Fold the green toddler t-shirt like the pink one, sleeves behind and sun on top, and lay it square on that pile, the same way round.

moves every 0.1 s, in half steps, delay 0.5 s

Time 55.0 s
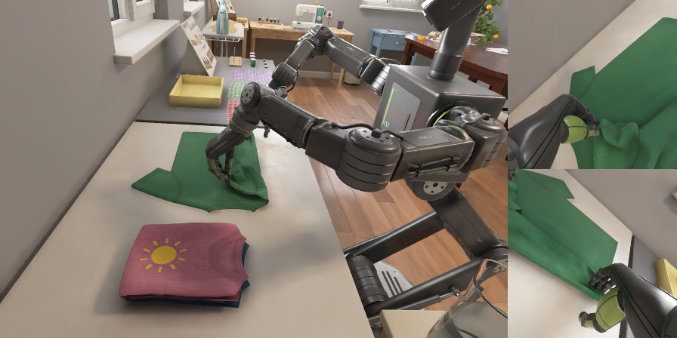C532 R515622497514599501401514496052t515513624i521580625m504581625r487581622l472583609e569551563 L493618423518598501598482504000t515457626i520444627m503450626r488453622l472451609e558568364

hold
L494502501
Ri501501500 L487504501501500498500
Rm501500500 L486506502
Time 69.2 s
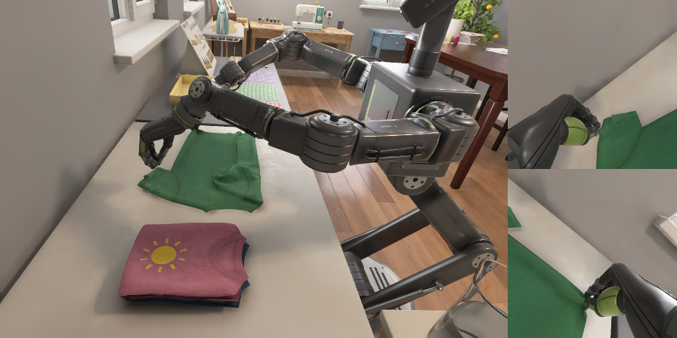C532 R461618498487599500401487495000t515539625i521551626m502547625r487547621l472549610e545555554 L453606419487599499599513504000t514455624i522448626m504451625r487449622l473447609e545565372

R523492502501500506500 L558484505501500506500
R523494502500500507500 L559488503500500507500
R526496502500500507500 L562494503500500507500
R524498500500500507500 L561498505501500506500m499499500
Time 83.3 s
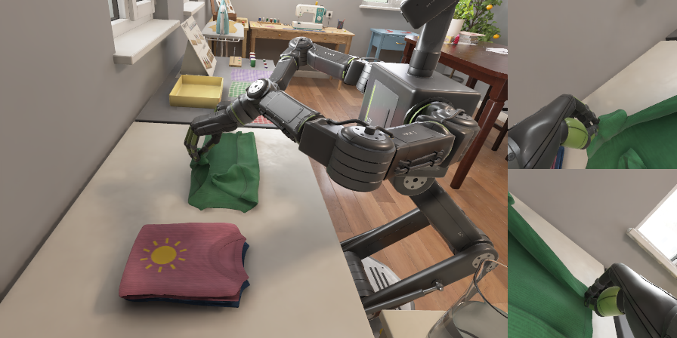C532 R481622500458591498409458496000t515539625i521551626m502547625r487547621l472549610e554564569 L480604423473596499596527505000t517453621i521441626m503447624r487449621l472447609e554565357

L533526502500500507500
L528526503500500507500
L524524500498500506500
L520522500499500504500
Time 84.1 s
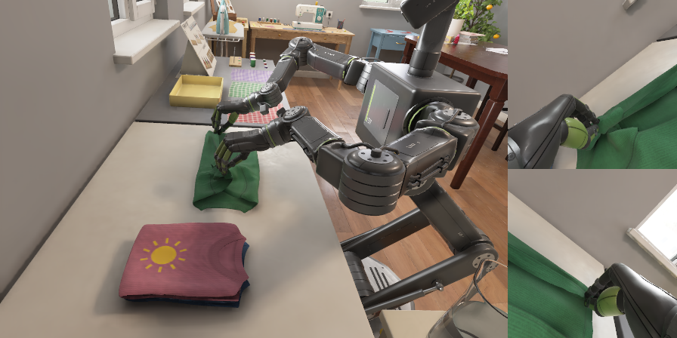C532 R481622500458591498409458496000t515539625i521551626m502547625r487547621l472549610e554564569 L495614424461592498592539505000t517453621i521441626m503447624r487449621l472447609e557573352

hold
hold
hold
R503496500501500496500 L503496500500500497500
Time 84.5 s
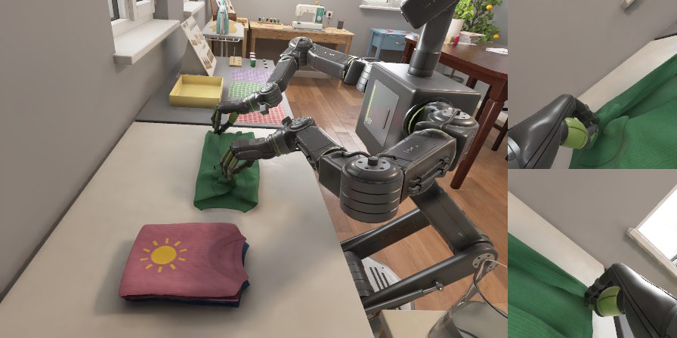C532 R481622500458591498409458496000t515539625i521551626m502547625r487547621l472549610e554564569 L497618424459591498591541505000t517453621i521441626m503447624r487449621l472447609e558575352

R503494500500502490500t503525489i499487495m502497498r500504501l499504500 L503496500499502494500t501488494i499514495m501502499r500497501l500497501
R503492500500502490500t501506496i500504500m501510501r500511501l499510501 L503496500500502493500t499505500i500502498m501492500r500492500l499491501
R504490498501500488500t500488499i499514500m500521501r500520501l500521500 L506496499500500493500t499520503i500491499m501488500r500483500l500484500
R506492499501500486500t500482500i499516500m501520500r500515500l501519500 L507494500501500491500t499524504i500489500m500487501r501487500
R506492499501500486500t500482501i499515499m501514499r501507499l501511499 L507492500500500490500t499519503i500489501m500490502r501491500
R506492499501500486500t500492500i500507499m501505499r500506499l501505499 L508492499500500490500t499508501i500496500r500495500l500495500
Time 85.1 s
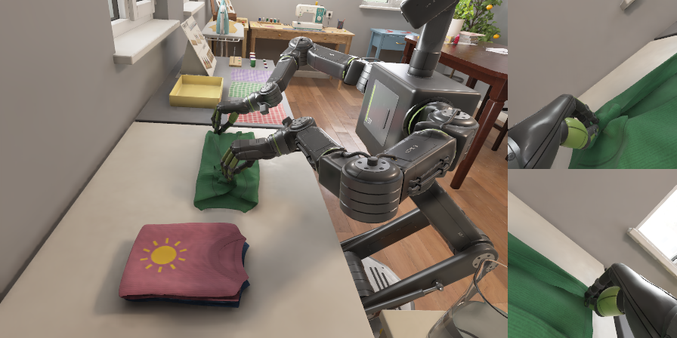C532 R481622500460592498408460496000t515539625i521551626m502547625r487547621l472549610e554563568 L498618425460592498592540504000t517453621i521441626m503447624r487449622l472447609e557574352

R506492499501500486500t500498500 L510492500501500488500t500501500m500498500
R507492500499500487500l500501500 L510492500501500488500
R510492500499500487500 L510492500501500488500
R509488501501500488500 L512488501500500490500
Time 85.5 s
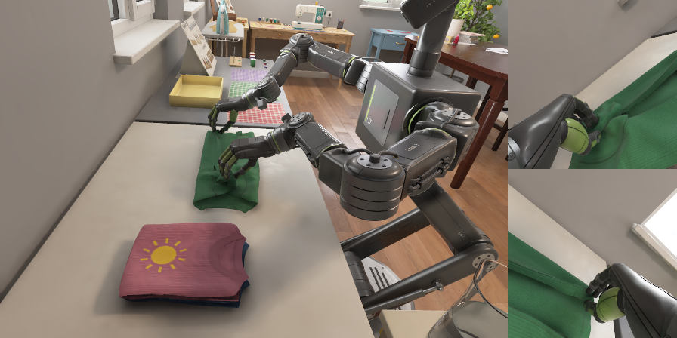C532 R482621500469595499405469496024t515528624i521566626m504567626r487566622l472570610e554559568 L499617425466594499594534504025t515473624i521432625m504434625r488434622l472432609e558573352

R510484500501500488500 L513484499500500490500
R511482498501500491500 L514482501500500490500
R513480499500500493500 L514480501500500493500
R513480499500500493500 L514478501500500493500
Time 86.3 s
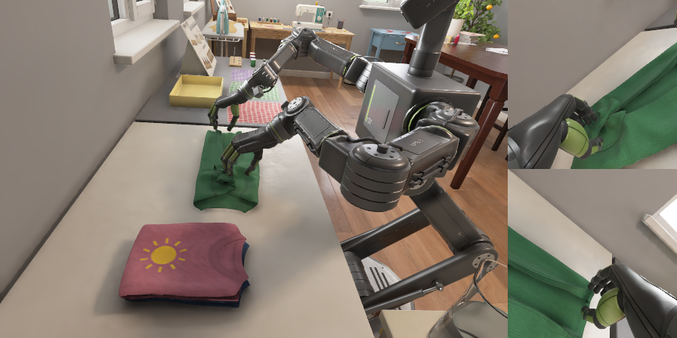C532 R486617500486599500401486496032t515523624i521570625m504570625r487571621l472572609e555554567 L503613425481598499598519504031t515476624i521430625m504430625r488430622l472428609e558568352

hold
R503496500t500499500i500501500m500502500r500501500l500502500 L503496500t500502500i500498500m500498500r500498500l501498500
R504486501501496498500 L502488501500504497500
R505474504501492498500 L503478502500508497500i500499500
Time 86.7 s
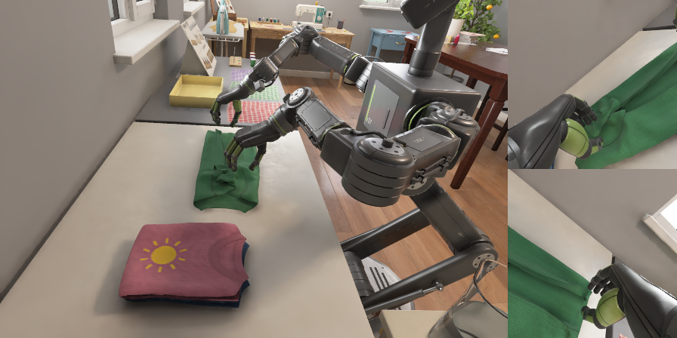C532 R488614500490599499401490496032t515523624i521570625m504570625r487571621l472572609e555552567 L505610425485599500599515504031t515476624i521430625m504430625r488430622l472428609e558566352

R506462505500488497500e516482509 L504468501501510496500l500499500
R508456506501486496500e517478507 L506460502500512493500
R510448507501484496500 L505454504499516492500
R509444509501484496500 L505452504499518492500
R509442509500482493500 L506450505499518492500
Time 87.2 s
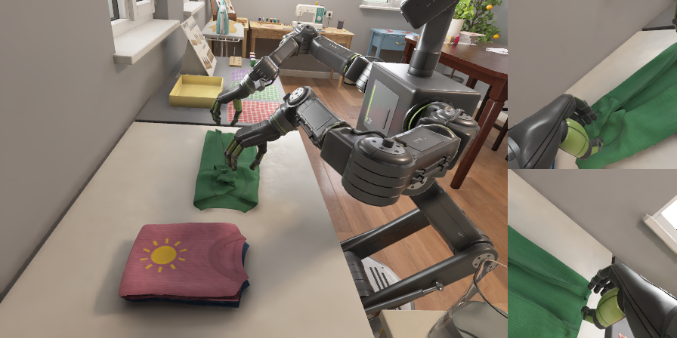C532 R488612500491600500401491494034t515523624i521571625m504572625r487572621l472574609e557551568 L505609425486599500599514502034t515478624i521428625m504429625r487428622l473426609e558565352

R510444507500482493500 L508450503499516492500
R510446507501484496500 L505454504499514492500
R508452506502486497500 L505458504500514493500
R506460505502488497500 L505464504499512494500
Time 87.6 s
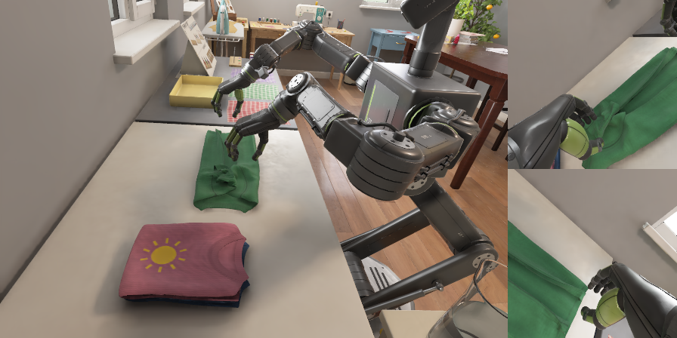C532 R490603502494600499402494484034t515522624i521571625m504572625r487572621l472574609e561547570 L506601426491600501599509492034t515478624i521429625m504429625r487428622l473426609e560561351

R506470505501490496500 L504474501498510496500
R503482502 L504484501
R503492500500498500500
hold
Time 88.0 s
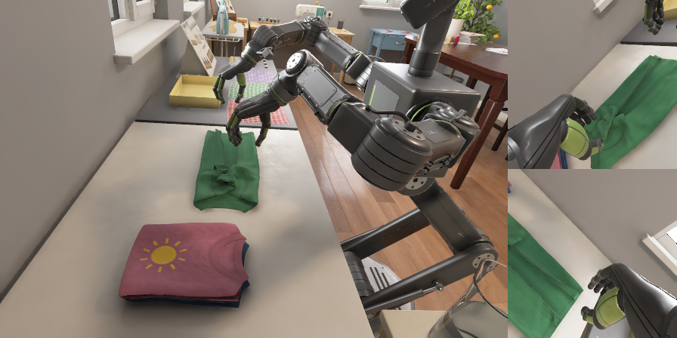C532 R491592503498600499404498471034t515522624i521571625m504572625r487572621l472574609e564545572 L507591427498600500598502480034t515478624i521429625m504429625r487428622l473426609e560557351

hold
hold
hold
B503499505
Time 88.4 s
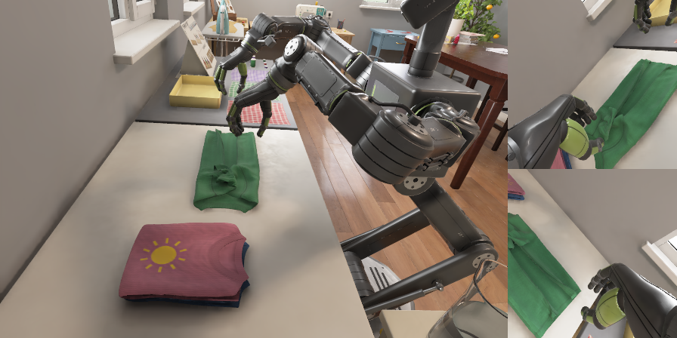C532 R492587504500600500406500466034t515522624i521571625m504572625r487572621l472574609e564544572 L508586427500600500597500475034t515478624i521429625m504429625r487428622l473426609e560555352

B510495519
B519491538
B525488551
B527487552
B523489544
B514493527
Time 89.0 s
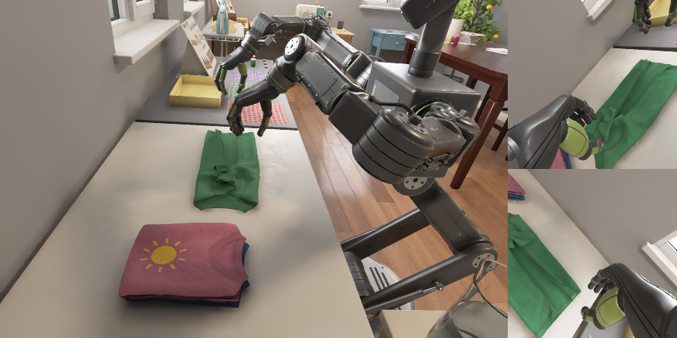C532 R491586503500600500406500465034t515522624i521571625m504572625r487572621l472574609e560544571 L508586426500600500597500476034t515478624i521429625m504429625r487428622l473426609e561555351

hold
hold
hold
hold
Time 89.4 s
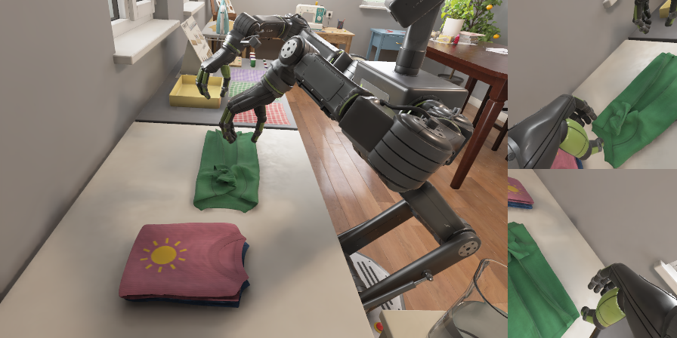C532 R475587488500600500412500452034t515522624i521571625m504572625r487572621l472574609e534544565 L502587415500600500599500490034t515478624i521429625m504429625r487428622l473426609e566555347

hold
hold
hold
hold
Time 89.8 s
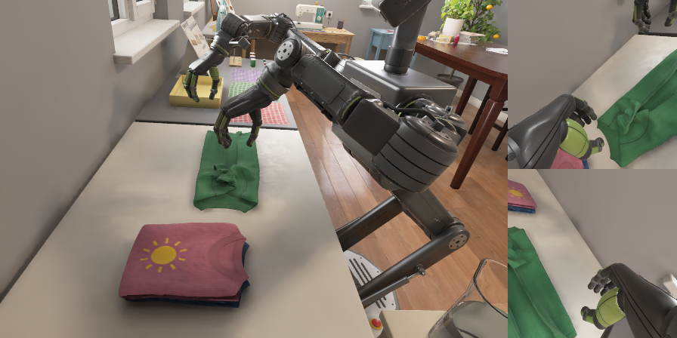C532 R473586485500600500414500449034t515522624i521571625m504572625r487572621l472574609e531544564 L503586412500600500600500493034t515478624i521429625m504429625r487428622l473426609e567555347

hold
hold
hold
R504500495497500498500
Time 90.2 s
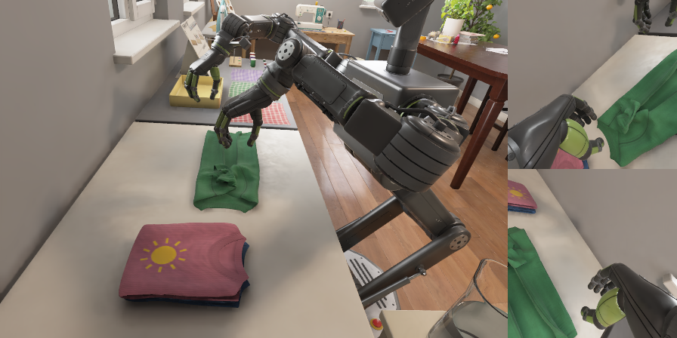C532 R472587484500600500414500449034t515522624i521571625m504572625r487572621l472574609e531544564 L502587412500600500600500493034t515478624i521429625m504429625r487428622l473426609e567555347

R508502489494502495500
R513502482487504491500
R519504474483504485500
R523504468477506481500
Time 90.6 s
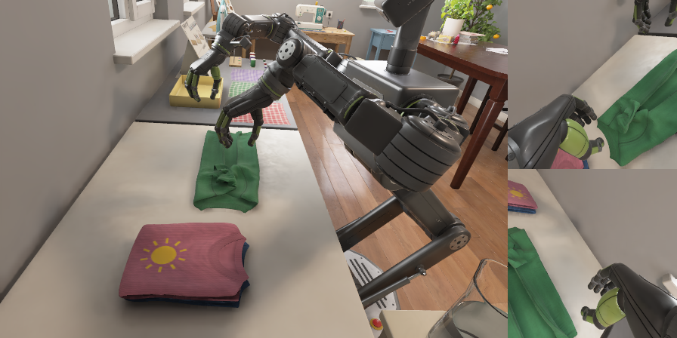C532 R473587485500600500414500449034t515522624i521571625m504572625r487572621l472574609e531544564 L502586412500600500600500493034t515478624i521429625m504429625r487428622l473426609e567555347

R527502460472510477500
R530500455467512471500e496508499
R534496450463514466500e496508499
R536492447459516461500e492514497
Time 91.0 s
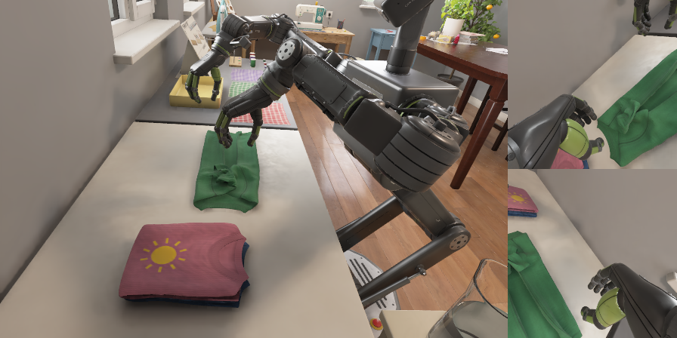C532 R474587481505600493413501451034t515522624i521571625m504572625r487572621l472574609e530546564 L502586412500600500600500493034t515478624i521429625m504429625r487428622l473426609e567555347

R537486443457520454500e491520499
R534476443453524446500e490522497
R531470443450526439500e490524497
R524462446450528436500e491526499
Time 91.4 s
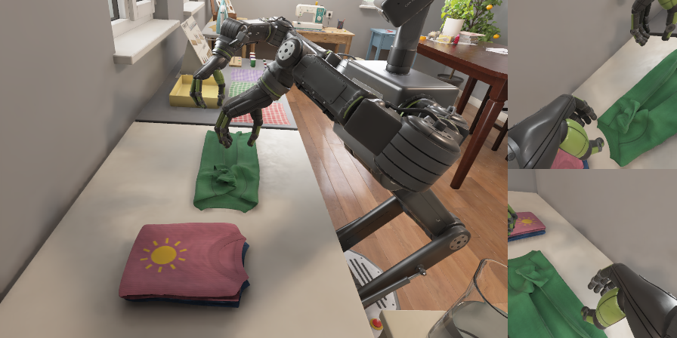C532 R481588472523593471410508456034t515522624i521571625m504572625r487572621l472574609e529548564 L502586412500600500600500493034t515478624i521429625m504429625r487428622l473426609e567555347

R516454450450530429500e491528499
R504448456449534421500e491528499
R490446466448534415500e491530499
R478448476447534410500
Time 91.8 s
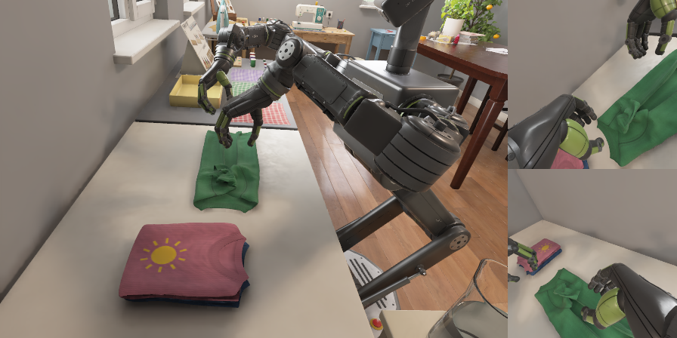C532 R489583458545565439411528465034t515522624i521571625m504572625r487572621l472574609e527552563 L502586412500600500600500493034t515478624i521429625m504429625r487428622l473426609e567555347

R465452487449536404500
R457458498452534403500
R451466506452530403500e498536503
R448476517452526406500e501532506
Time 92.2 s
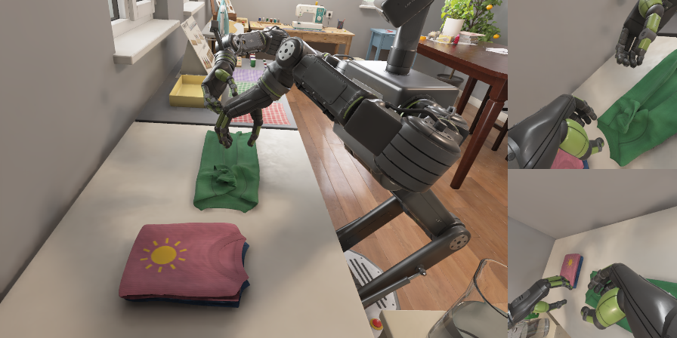C532 R491572447548510413428562468034t515522624i521571625m504572625r487572621l472574609e526558563 L502586412500600500600500493034t515478624i521429625m504429625r487428622l473426609e567555347

R448484524454524407500
R449494530455520408500
R451508534457518409500
R453524538458518408500
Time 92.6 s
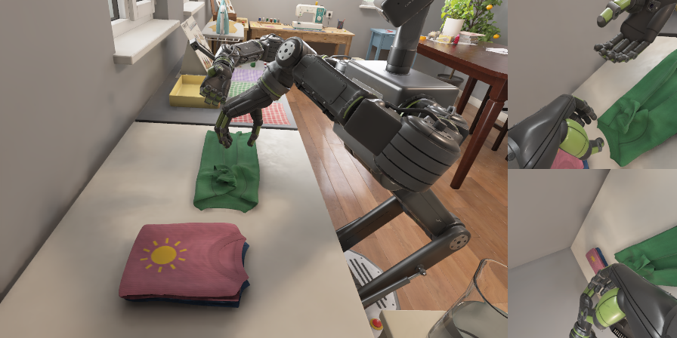C532 R481560445510454412472584453034t515522624i521571625m504572625r487572621l472574609e525566563 L502586412500600500600500493034t515478624i521429625m504429625r487428622l473426609e567555347

R459536537460518409500
R464548536463516409500
R470558535465514408500
R476562537468514408500e513522512
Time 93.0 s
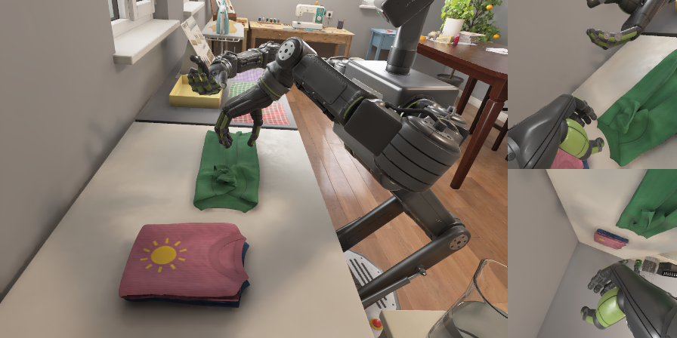C532 R467557451456439434517567427034t515522624i521571625m504572625r487572621l472574609e525574565 L502586412500600500600500493034t515478624i521429625m504429625r487428622l473426609e567555347

R475566541473518408500e512516511
R474574553480524402500e510508510
R474566563491530407500e507502507
R483548564500528421500e504494505
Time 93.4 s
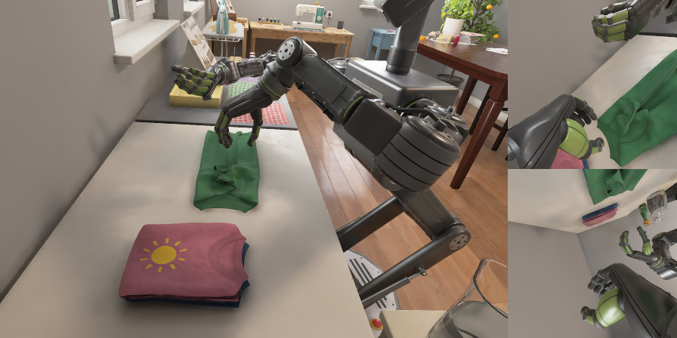C532 R457568459416469456539522410034t515522624i521571625m504572625r487572621l472574609e528581567 L502586412500600500600500493034t515478624i521429625m504429625r487428622l473426609e567555347

R496538564505526432500
R508528560506522437500
R519520556505520442500
R531512550506516445500
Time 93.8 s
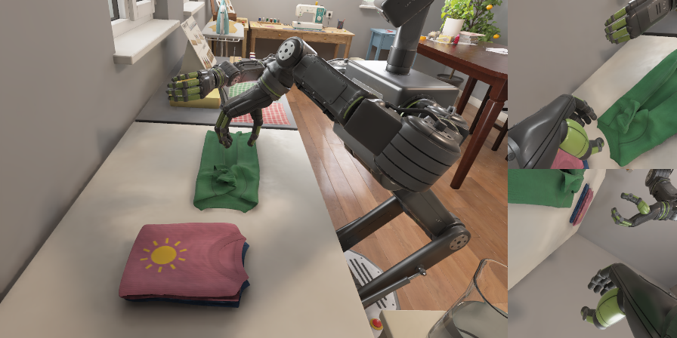C532 R450585470408526471525483405034t515522624i521571625m504572625r487572621l472574609e530583569 L502586412500600500600500493034t515478624i521429625m504429625r487428622l473426609e567555347

R537506544504514446500
R542502541504510451500
R546496536503508455500
R547492531503506458500
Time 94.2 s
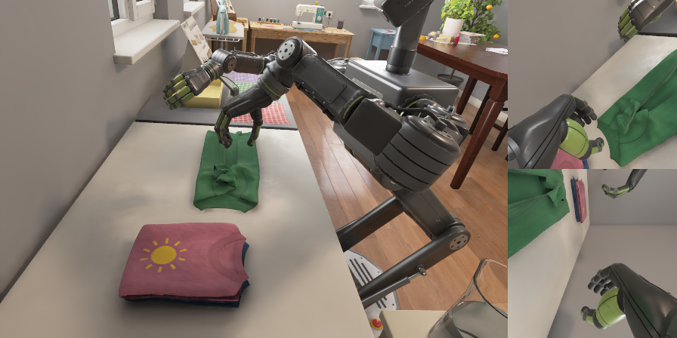C532 R450594484428569488498481402034t515522624i521571625m504572625r487572621l472574609e531579571 L502586412500600500600500493034t515478624i521429625m504429625r487428622l473426609e567555347

R544490527503504462500
R542488523502502467500
R539486521503502472500
R536486519502500477500
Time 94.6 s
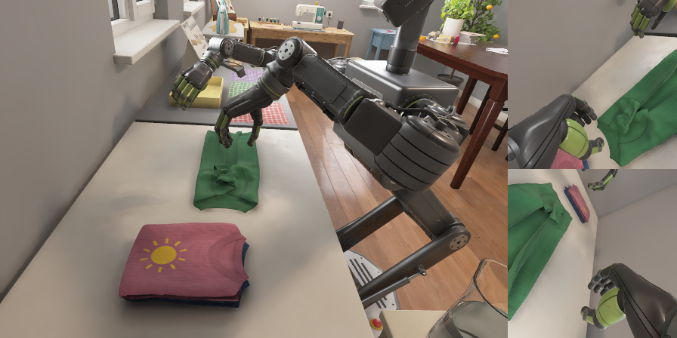C532 R459597494459591496483487402034t515522624i521571625m504572625r487572621l472574609e532575572 L502586412500600500600500493034t515478624i521429625m504429625r487428622l473426609e567555347

R531486515502500480500
R525486513502500484500
R519490508501500488500
R514494505500500493500
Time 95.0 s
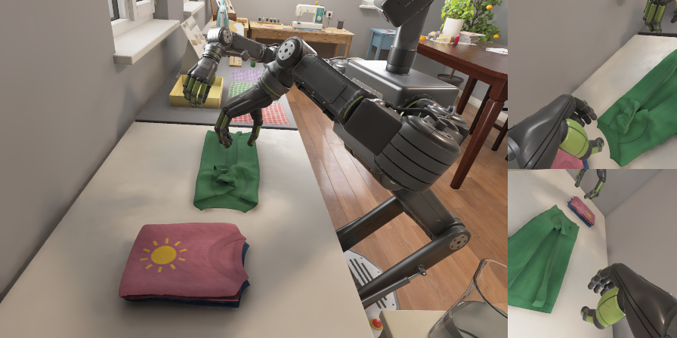C532 R469595500484599498477494403034t515522624i521571625m504572625r487572621l472574609e532573573 L502586412500600500600500493034t515478624i521429625m504429625r487428622l473426609e567555347

R506496502501500496500
hold
hold
hold
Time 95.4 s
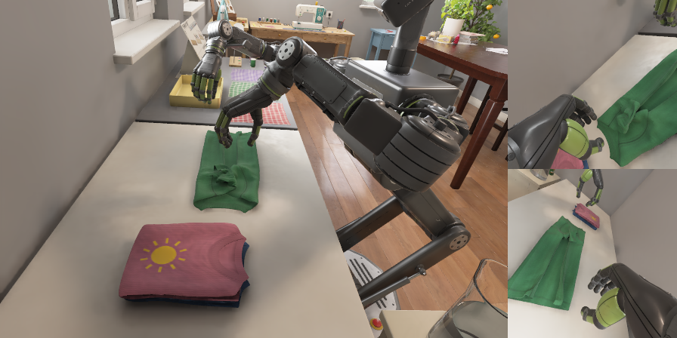C532 R476593503497600499477499403034t515522624i521571625m504572625r487572621l472574609e533572573 L502586412500600500600500493034t515478624i521429625m504429625r487428622l473426609e567555347

L503500502
L506502509507500497500
L508504520512500494500
L511504533519500491500e494500505
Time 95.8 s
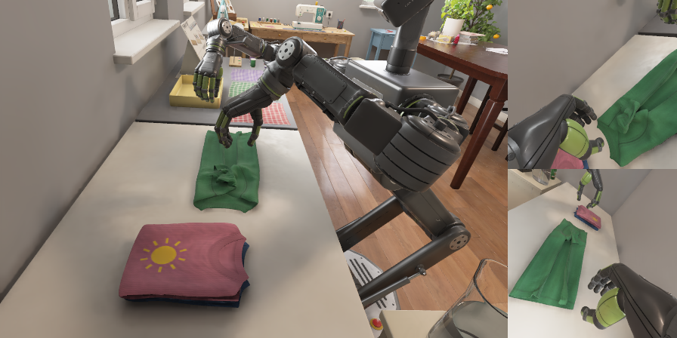C532 R477593504501600500477500403034t515522624i521571625m504572625r487572621l472574609e533572573 L502586412500600500600500493034t515478624i521429625m504429625r487428622l473426609e567555347

L516508546525498489500e493498507
L521508557532496483500e490502507
L525506568537496480500e486506509
L528502577543494474500e485506511
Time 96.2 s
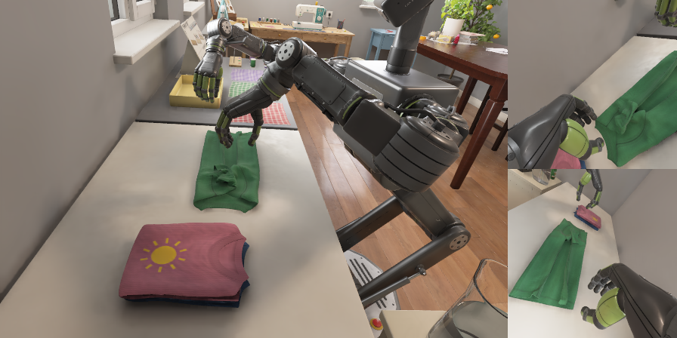C532 R477593504500600500477500403034t515522624i521571625m504572625r487572621l472574609e533572573 L503587414502600504600498493034t515478624i521429625m504429625r487428622l473426609e567556347

L532496585550492469500e485506511
L537488591554488463500e483508513
R504496498 L540478595557486455500e481506516
L540470595560482447500e480508518
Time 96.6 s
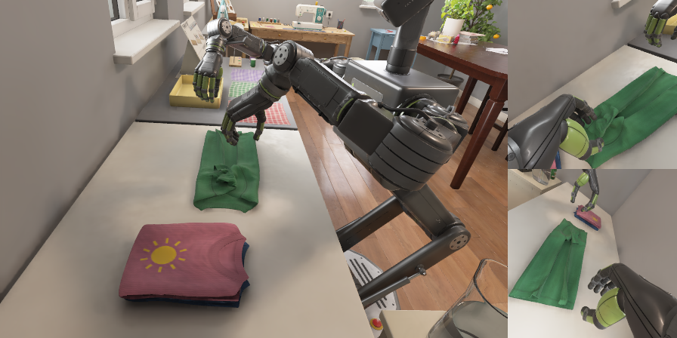C532 R477593504500600500477500403034t515522624i521571625m504572625r487572621l472574609e533572573 L507589427513596526599488493034t515478624i521429625m504429625r487428622l473426609e564556349

L535458595562478439500e477512518
L529448590563474430500e476516520
L519438583562472421500e477516518
L508432575561468413500e476516522
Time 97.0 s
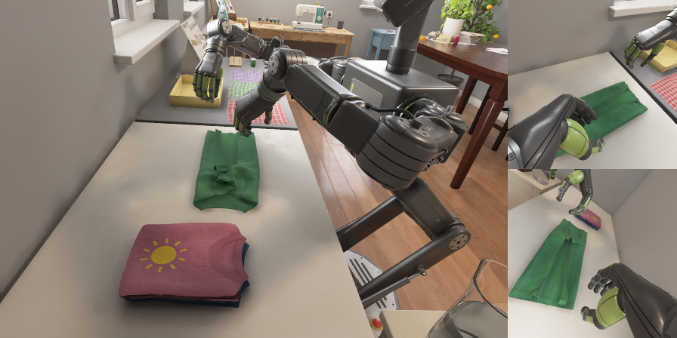C532 R477593504500600500477500403034t515522624i521571625m504572625r487572621l472574609e533572573 L515586448533572561593465492034t515478624i521429625m504429625r487428622l473426609e561557352

L493428564560466407500e478516521
R503498500e497506498 L476432554557466401500e476514527
L458436541555466397500e477518525
L443444531555466394500e478520524
